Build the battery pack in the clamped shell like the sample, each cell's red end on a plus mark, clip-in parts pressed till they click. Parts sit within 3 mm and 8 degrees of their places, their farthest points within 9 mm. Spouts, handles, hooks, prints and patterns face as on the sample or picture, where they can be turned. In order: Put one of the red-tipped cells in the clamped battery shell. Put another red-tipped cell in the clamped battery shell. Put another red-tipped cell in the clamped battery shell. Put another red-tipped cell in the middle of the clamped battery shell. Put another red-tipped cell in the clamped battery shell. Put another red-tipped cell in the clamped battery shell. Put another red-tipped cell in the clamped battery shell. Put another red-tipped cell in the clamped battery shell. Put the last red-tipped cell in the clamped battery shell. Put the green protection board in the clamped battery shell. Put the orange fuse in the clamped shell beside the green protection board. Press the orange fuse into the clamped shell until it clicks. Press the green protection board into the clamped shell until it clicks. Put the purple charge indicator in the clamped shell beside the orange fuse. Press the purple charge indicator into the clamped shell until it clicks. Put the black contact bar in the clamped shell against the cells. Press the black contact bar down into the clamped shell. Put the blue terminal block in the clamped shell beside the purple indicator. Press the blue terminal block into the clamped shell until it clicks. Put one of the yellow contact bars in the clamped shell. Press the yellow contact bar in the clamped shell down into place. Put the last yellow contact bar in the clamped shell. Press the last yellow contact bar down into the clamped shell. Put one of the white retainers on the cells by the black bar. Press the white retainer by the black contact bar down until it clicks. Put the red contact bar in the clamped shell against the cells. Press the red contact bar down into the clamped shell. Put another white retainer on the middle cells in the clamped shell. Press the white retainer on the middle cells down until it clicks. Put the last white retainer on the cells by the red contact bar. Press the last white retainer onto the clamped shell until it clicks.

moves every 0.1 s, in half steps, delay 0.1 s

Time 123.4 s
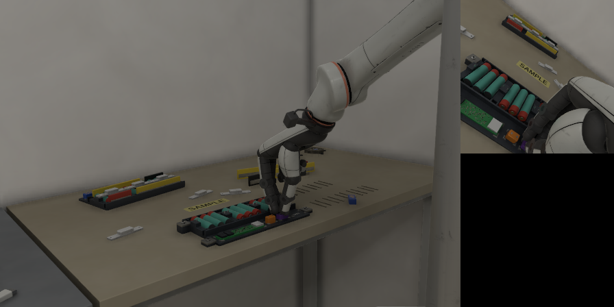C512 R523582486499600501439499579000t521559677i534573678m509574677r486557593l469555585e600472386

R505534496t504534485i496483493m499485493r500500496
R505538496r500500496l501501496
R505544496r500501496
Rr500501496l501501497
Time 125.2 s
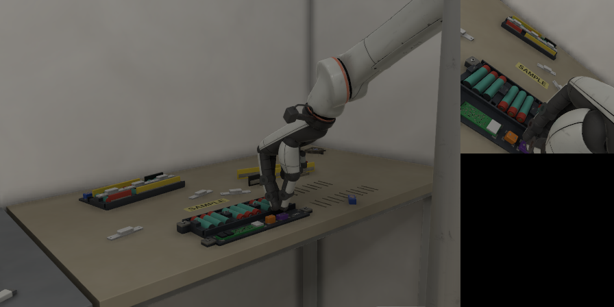C512 R523580486499600501439499579000t522562676i534572678m510572676r486561580l469559573e600473385

Rt501505497i500498499m498500500r500501497l500501497
R502496499t501503498i499500500m500502501l500501499
R502488499t501495500i501506501m500509502r500499502l501498503
R501482504t500484501i502516502m500516502r500496512l502495507
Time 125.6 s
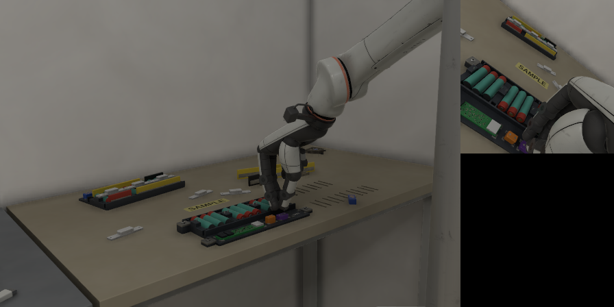C512 R523579486499600501439499579000t522561675i534573678m508573677r486561577l468560570e600473385

R498476515t500479501i503519502m500518501r500497511l501497509
R494478537i500514500l500498507
R491486563500502500500t500493500i498506499m501505500r500500503
R487496585i498501499r500500503l500500502
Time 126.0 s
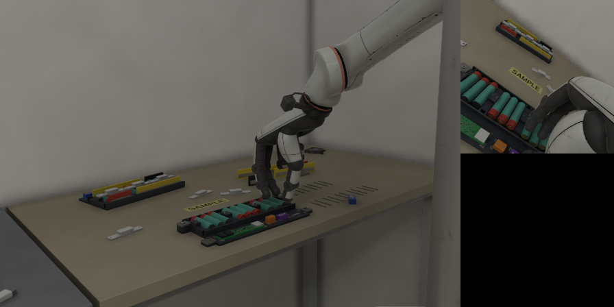C512 R522575492499600501439499579030t522541676i536592679m508592678r486558589l469556580e599472387

R483500601500502500500r500500503l501500502
R483500605r499500503l501500502
R483498607t500501501i499499500r499500503l501500503
R485498606502502501500m500499500r500499502
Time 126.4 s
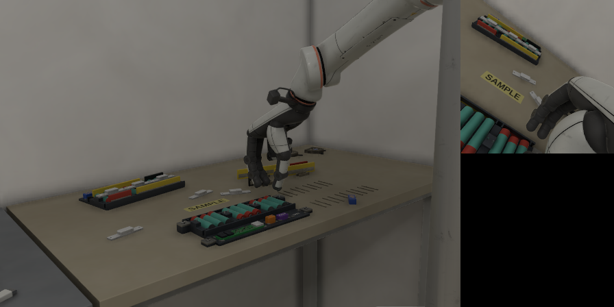C512 R518575514500600499440501580031t522540676i535593679m509592678r486558592l469555583e589473403

R485498604
R485498604t499501500
R483498605504502501500
R485502600504504501500
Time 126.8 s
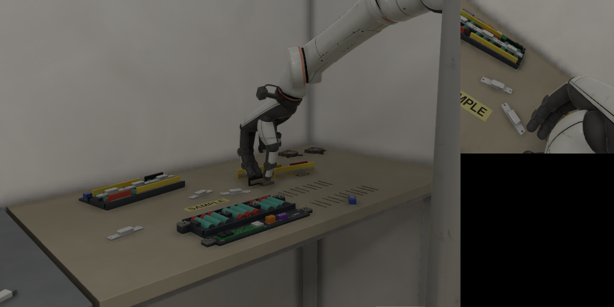C512 R515575538500600499440501580029t521541677i534592679m509592678r486557594l470556584e581479423

R486506589
R490510572
R494506545
R497500520
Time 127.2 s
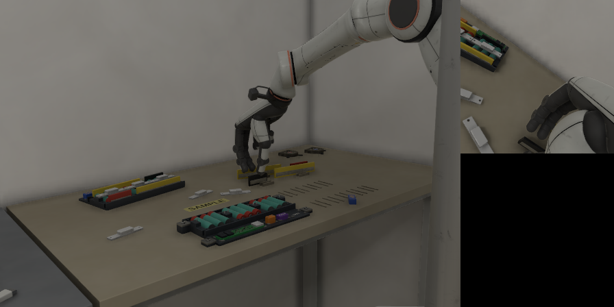C512 R512577556500600499441501581029t521541677i534592679m509592678r486557594l470556584e576488438

hold
hold
hold
hold
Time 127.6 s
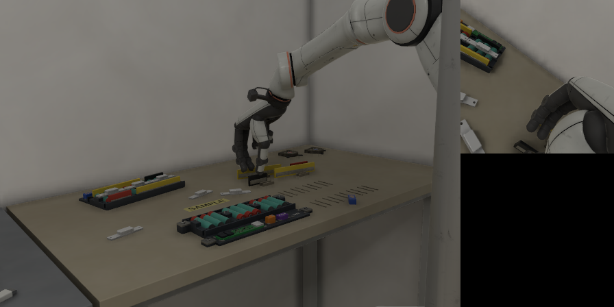C512 R512577557500600500442500581029t521541677i534592679m509592678r486557594l470556584e575490440

hold
hold
R501496498
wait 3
R502506499t500505500i500494500m500495500
R502516499i500493500
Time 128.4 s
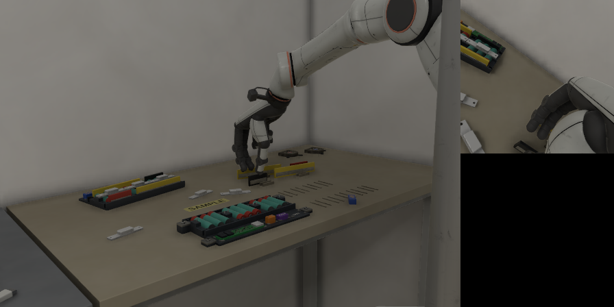C512 R512577557500600501442499581029t521541677i534592679m509592678r486557594l470556584e575490440

R503520497t500505500i500493500m500495500
R503518497t500505500i500493499m500495500
R501514498t500505500i500493499m500495500
R501512498t500505500i500494500m500495500
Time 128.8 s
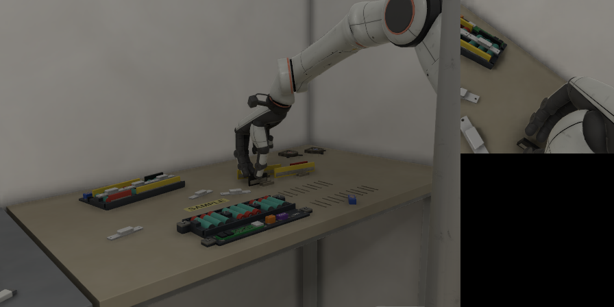C512 R512581557500600501442499581015t521547677i534583678m509585678r486557594l470556584e575490441

Rt500505500i500495500m500495500
Rt500505500i500495500m500495500
Rt500503500i500497500m500494500
Rt500503499m500499499
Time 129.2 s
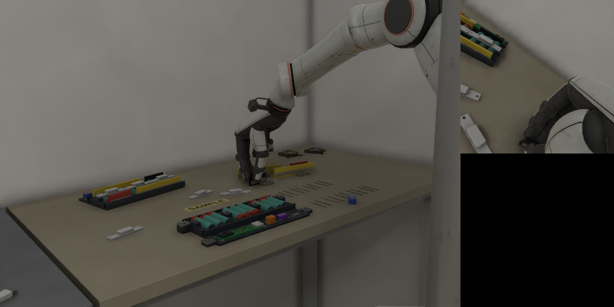C512 R512583557500600501442499581004t521553677i534577678m509579678r486557594l470556584e575491441

Rt501507497i499497498m500498498r500501498l500500499
Rt501510497i499496498m500498498r500500496l501500496
R502490499t501509497r500500496l501501496
R502478499m500496499r500500496l501501496
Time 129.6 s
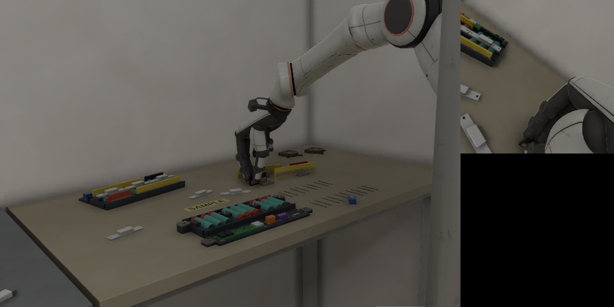C512 R512583557500600501442499581002t521554677i534576678m509578678r486557592l470556583e575491441

R501460498i499495498m500496498r500500496l501501496
R500448494r500500496
R497452482r500501496l500501497
R494468464r500501496l500501497
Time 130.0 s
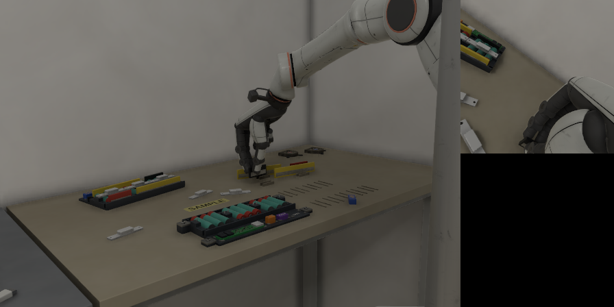C512 R512575557499600501442499581002t521554676i534576678m509578678r486557587l470557578e575489439

R486484437
R481494414r499501496l500501497
R477498400
R476498397498498501500
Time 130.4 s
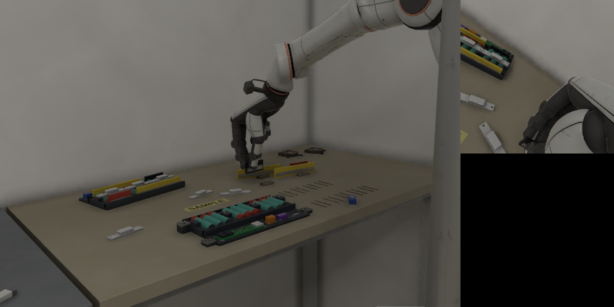C512 R509571544499600501442499581002t521554676i534576678m509578678r486558582l470558574e577483429

R476498395t501508498r500502499l500501499
R476498397
R476498395498498499500
R476498395r499502499
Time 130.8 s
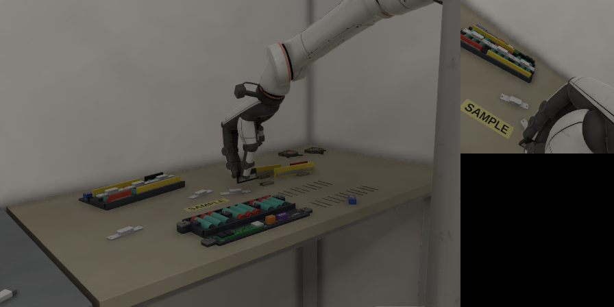C512 R503571522499600501441498581002t521554677i534576678m509578678r486560580l469560572e581477415

R476498397
R476498395498498501500
R476498395
R476498397
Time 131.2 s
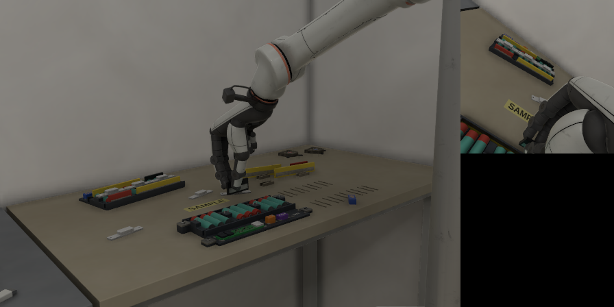C512 R497571499499600501440498580002t521554677i534576678m509578678r485561580l469560572e586473402

R477500398498498499500
R478502402
R481508422
R486514444
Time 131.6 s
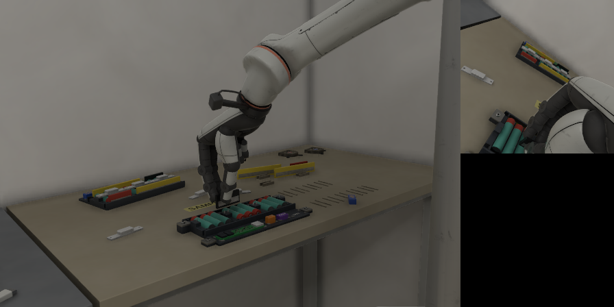C512 R491572477499600501440498580002t521554677i534576678m509578678r485561580l469560572e593472394

R493516469
R499512488
hold
hold
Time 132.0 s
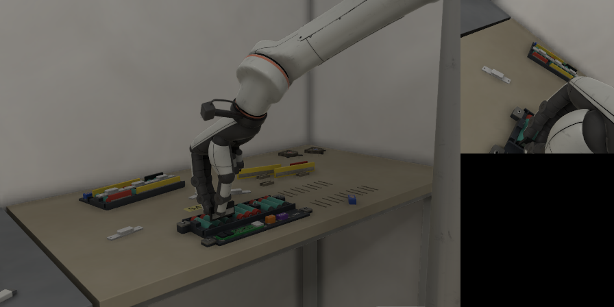C512 R489575469499600501440499580002t521554677i534576678m509578678r485561580l469560572e594472393

hold
hold
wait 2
R502500501
hold
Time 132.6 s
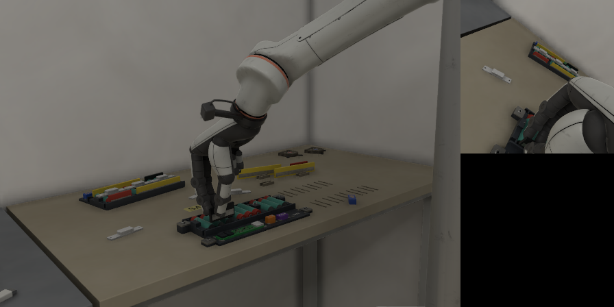C512 R489575469499600500439499580002t521554677i534576678m509578678r485561580l469560572e594472393

hold
hold
R501506498509506502500
R501512496516510504500
R501510496511508503500
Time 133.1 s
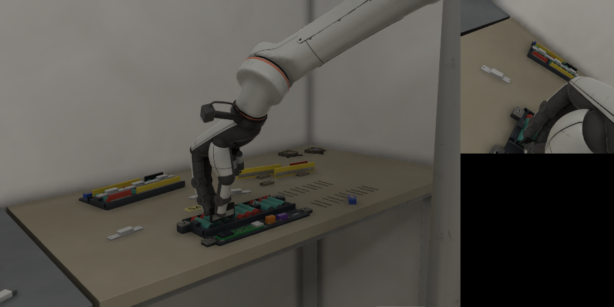C512 R489576469499600502441497581002t521554677i534576678m509578678r485561580l469560572e594472393

R500506500
R499504502
R499502504
R499500504
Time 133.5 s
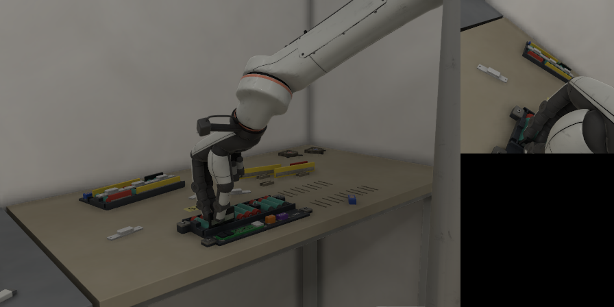C512 R488578469498600507444493583002t521554677i534576678m509578678r485561580l469560572e594472393

R499500504
R501502502
R502506499
R502506499
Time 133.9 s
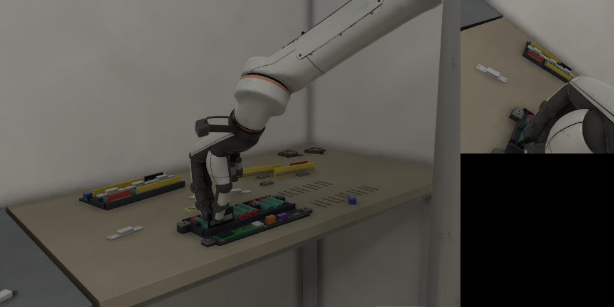C512 R488578470498600507444493583002t521554677i534576678m509578678r485561580l469560572e593472393

R502504499
hold
hold
hold
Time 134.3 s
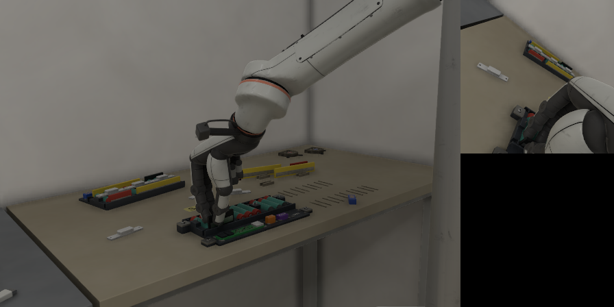C512 R488580470498600507444493583002t521554677i534576678m509578678r485561580l469560572e592472394

R501500504495498497500
R500500506493496496500
R499500504493498498500
R501498502498500499500
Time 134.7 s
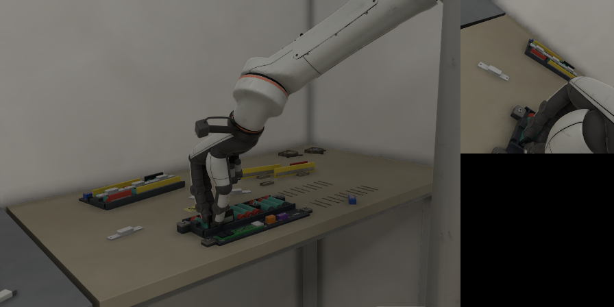C512 R488580470500600504443496582002t522554677i534576678m509578678r485561580l469560572e591472394

hold
hold
R502492499
R502484499
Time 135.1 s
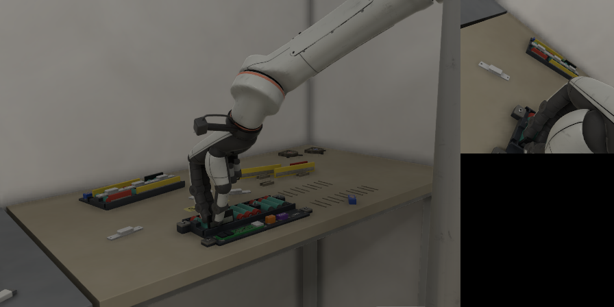C512 R488580470500600503443498582002t522554677i534576678m509578678r485561580l469560572e590472395

R502480499
R502484499
hold
hold
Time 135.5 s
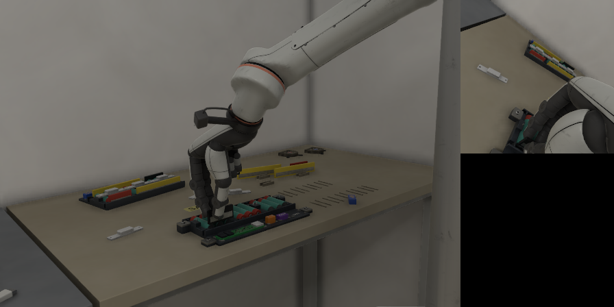C512 R488576470500600503443497582002t522554677i534576678m509578678r485561580l469560572e592472394

hold
R505504496499500502500
R508510493
R507510496
R502508499
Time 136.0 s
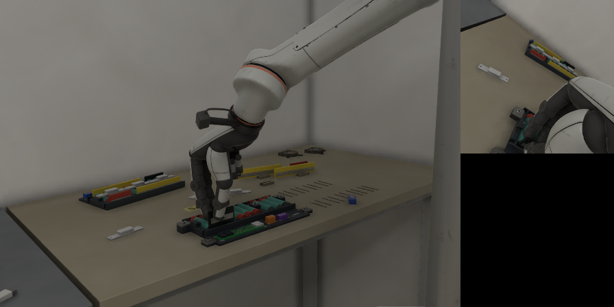C512 R488578470499600503443497582002t522554677i534576678m509578678r485561580l469560572e592472394

R499504502
R499502504
R499500504
R499500504t502508498
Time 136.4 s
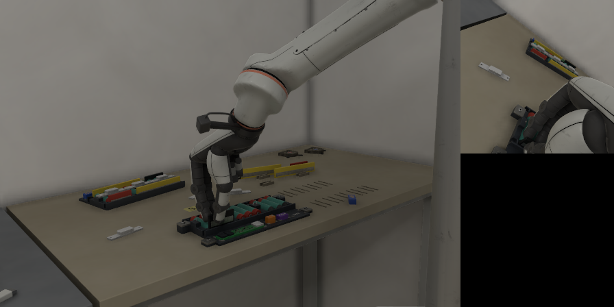C512 R488579470499600503443497582002t522554677i534576678m509578678r485561580l469560572e591472394

R501502502
hold
hold
R502502501501500504500
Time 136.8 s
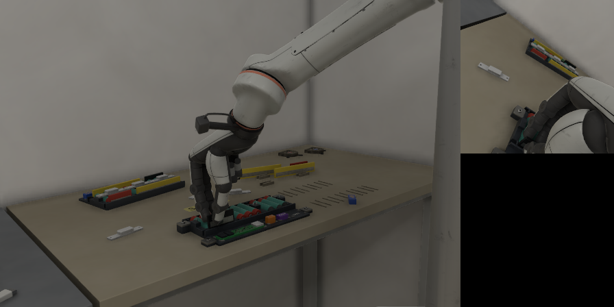C512 R488579470499600503443497582002t522554677i535576678m509578677r485561580l469560572e591472395

R502502501502500506500
hold
hold
R501500498498498499500
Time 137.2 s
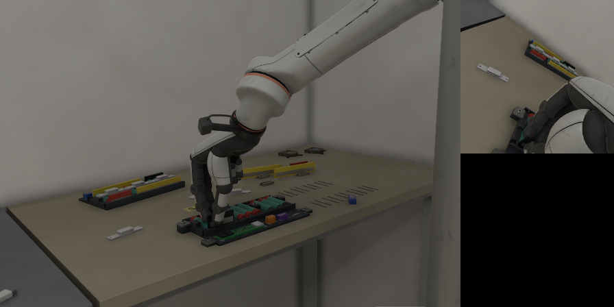C512 R488579471497600503443495582002t522554677i535576678m509578677r485561580l469560572e592472394

R503500495
R503500495498500499500
hold
hold
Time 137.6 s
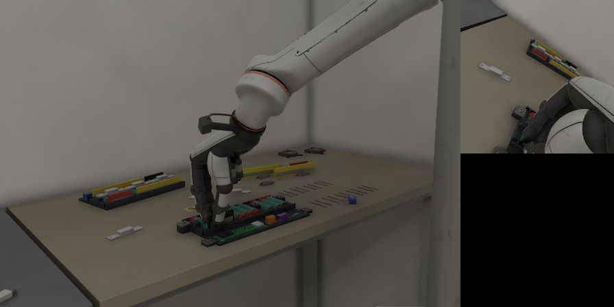C512 R488580470498600502442497582002t522554677i535576678m509578677r485561580l469560572e592472394

hold
Rt501504499i499498500m500499500
Rt500501500i500499500m500499500
Rt500499500i500501500m500501500
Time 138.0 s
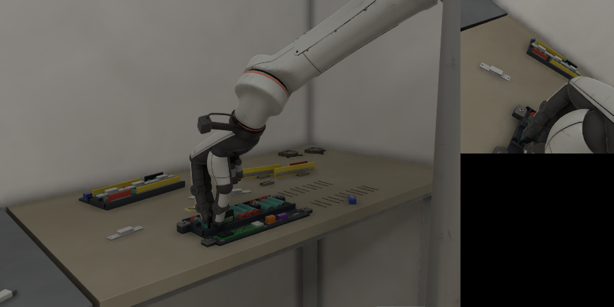C512 R488580470498600502442498582003t522553677i534577679m509578678r485561580l469560572e591472394

Rt500498500i500502500m500502500
Rt500498500i500503500m500503500
Rt500497500i500503500m500503500
Ri500508500m500504500r500497504l501497503
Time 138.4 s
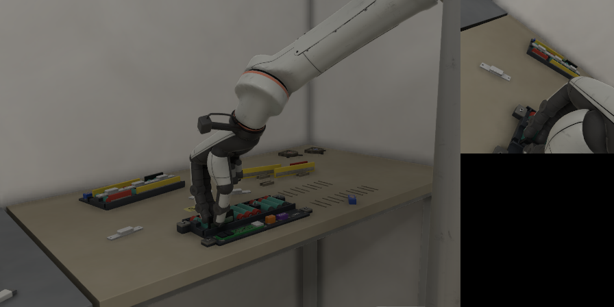C512 R488580470498600502442498582007t522551677i534578678m509581678r485561580l469560572e591472394

Ri500508500r501496505l500498504
Rr500498509l501497508
Ri499501500r500499506l501499505
R502492499i499498500
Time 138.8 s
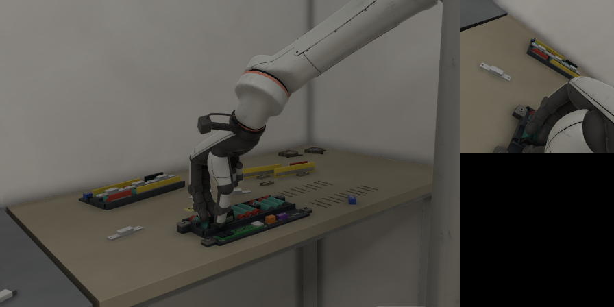C512 R488580470498600502442498582015t522549677i534586678m509584678r486558587l469556579e591472394

R502482499r500500503l501500502
R502478499r500500503l500500502
R502482501r500500503l500500502
R502488501r500500503l500500503
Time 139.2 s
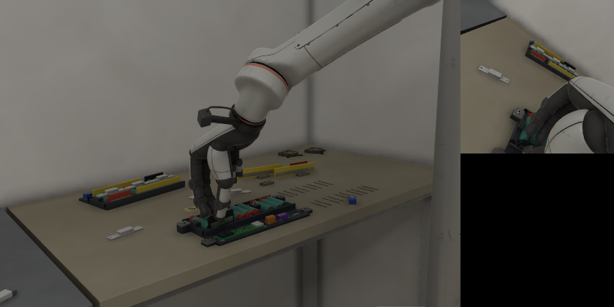C512 R488576470498600502442497582014t522549677i533584678m509584678r486557591l469556582e593472394

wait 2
Rl501499501
hold
R502498501500498500500t500506500i500495500m500495500
R509496508499496498500
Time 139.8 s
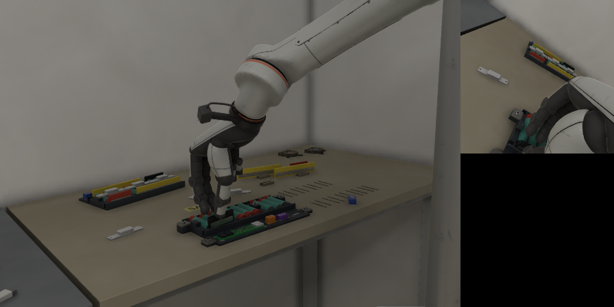C512 R488576470498600502442498582014t522549677i533584678m509584678r486557594l470555585e593472393

R512494511498494499500t500506500i500495500m500495500
R509494510498494501500t499506500i500494500m500495500
R506496507i500495500m500495500
Rt500502499i500499500m500499500
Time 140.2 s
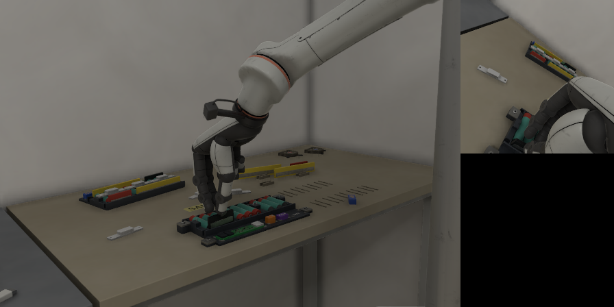C512 R490575472499600500439499579000t522556677i533578678m509578678r486557594l470555585e593472393

R504504499t501511496i499495498m499495498r500500498l500501498
R504514499t502522492i498490496m499490495r500500496l501500496
R504524499t504532486i496484493m498485492r500500496l501501496
R504526499t503524490i497488495m499489494r500500496l501501496
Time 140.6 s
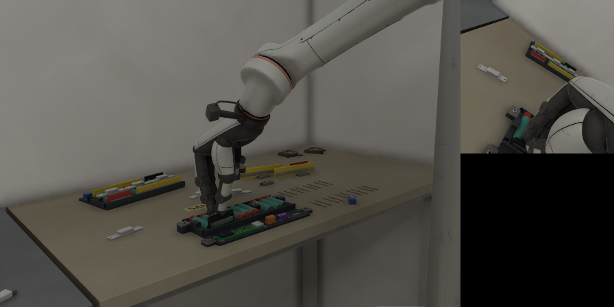C512 R490576472499600501439499579000t521562676i533574678m509574677r486557592l470556583e593472393

R506532500t502518493i498490496m500491496r500500496l501501496
R506532498t503514495i499492497m501493497r500501496
R506542498r500501496l500501497
R506548498m499492496
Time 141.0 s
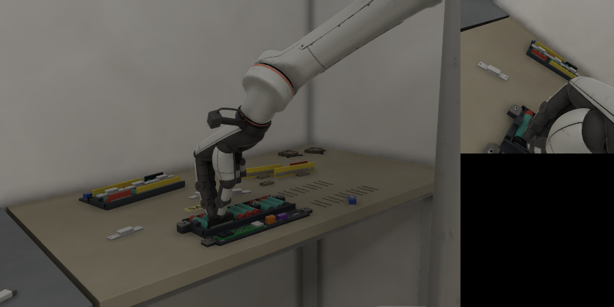C512 R490578472498600501439498579000t521564675i534574678m509574677r486557587l470557578e592472394

R508550498497500497500t502515494i497491497r499502498
Rt502516494m499491496
R506538498t503517494i497490496m499490495
R506514500t503517493
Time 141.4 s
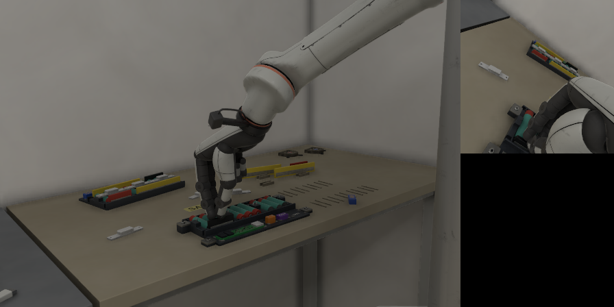C512 R490578472497600501439497579000t521565675i534574678m509575678r486559584l470558576e592472394

R505496503t502514495i498491496m499491496
R503482503t501509497i498494498m500494498
R502478501t501507497m500495498r500500501l501500501
Rt501509497r500500502
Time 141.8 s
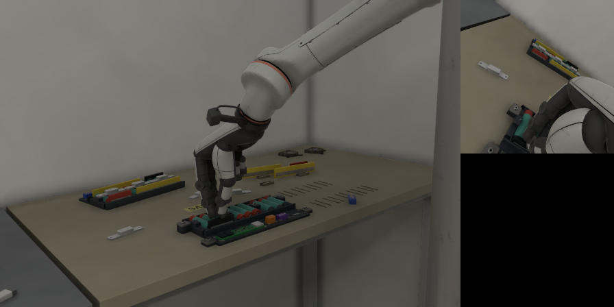C512 R490577472499600500439499579000t521563675i534574678m509574677r485559584l470558576e593473394

R502496499t501511496m499494497l501499501
Rt502512496i499493497
Rt502513495i498493497m500493497
R502496501500502500500t502510496i499495497m500496497l500500501
R505492503500504500500t501498499i500503499m500504499r500500503l500500502
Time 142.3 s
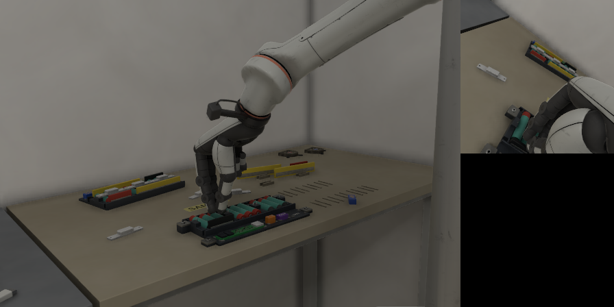C512 R490575472499600500439499579000t521563676i534574678m508574677r486559586l470557577e593472393

R512490507500510500500t500485501i502512501m500513501r500501504l501498504
R524492512500520500500t500480501i501512501m500515501r500501505l501498505
R534496517500528500500i500511501m500511501r500500503
R539498520500534500500t500493501i499505500m500504500r500499502l500500503
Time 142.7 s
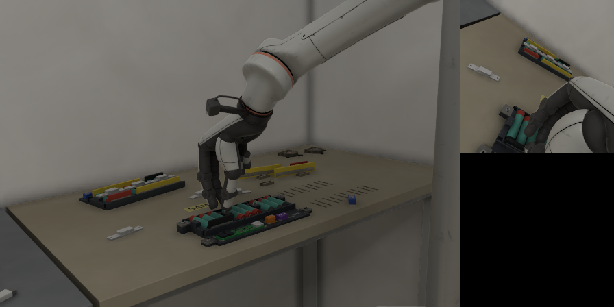C512 R493574474499600500446499584013t522551676i535584678m509585678r486560590l470555582e594472392

R542498521502536499500i499502500r500499501
R544498523501536498500r500499501
R542500523499536498500r500499502
R542500523499538498500
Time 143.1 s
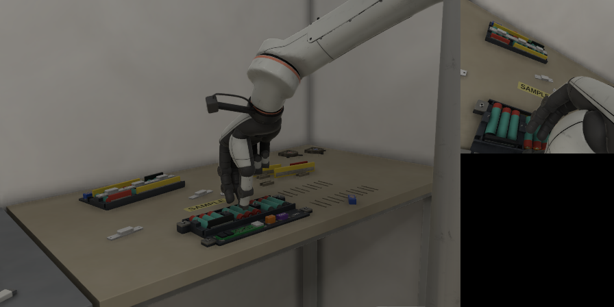C512 R502573478498600500470499595024t522544677i534589678m509590678r486558592l470555584e596472391

R544500523501538498500r500499501
R544500523501536498500
R542500521499536498500
R542500521499538498500
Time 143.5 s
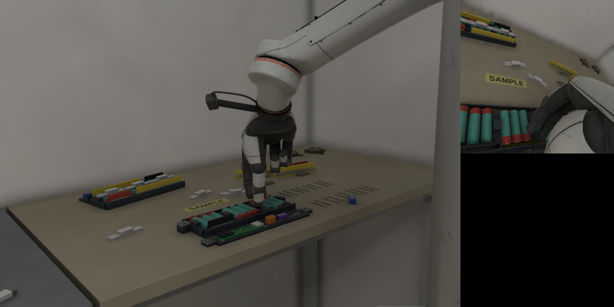C512 R511574483498600500498500600024t522544677i534589678m509590678r486557594l470555585e595472392

R544500523499538498500
R544500523499536498500
R544500523499536498500
R542498523501538498500
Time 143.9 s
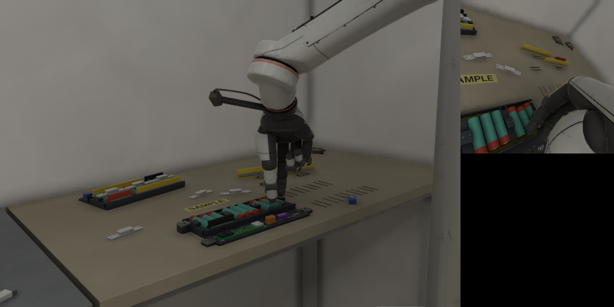C512 R520574488498600499526501597024t522544677i534589678m509590678r486557594l470555585e593472394

R542500523501538498500
R544500521499538498500
R544500521499538498500
R542500521499536498500
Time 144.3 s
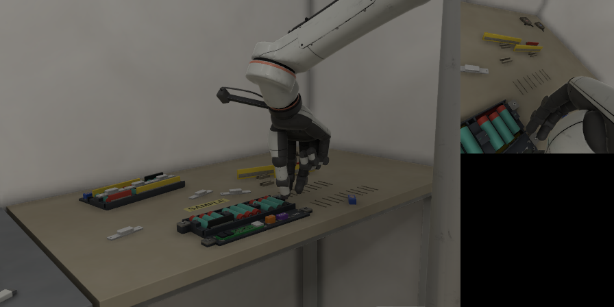C512 R529574493498600500552501585024t522544677i534589678m509590678r486557594l470555585e589473397

R542500523499536498500
R544500523499538498500
R544500523499538498500
R542500521499536498500
